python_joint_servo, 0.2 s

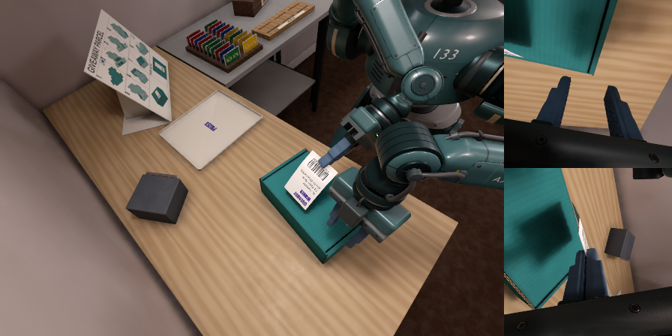R joints 144 -9 -121 101 -88 74 -158, 471 29 185, 76 -26 -60, 60 -7 79, 0. L joints 111 31 -96 84 97 -86 -135, 557 144 157, 25 -3 -97, 12 99 0, 41. Torso joints 246. Base. Camera 746 175 617, -29 -48 -83, -74 66 -12
right.servo_j([2.517, -0.159, -2.106, 1.762, -1.540, 1.283, -2.755])
right.gripper.move(0.000)
left.servo_j([1.935, 0.547, -1.677, 1.459, 1.686, -1.508, -2.353])
left.gripper.move(0.041)
torso.move(0.246)
base.move(0.000, 0.000, 0.000)

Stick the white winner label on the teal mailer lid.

right.servo_j([2.514, -0.162, -2.109, 1.764, -1.543, 1.282, -2.750])
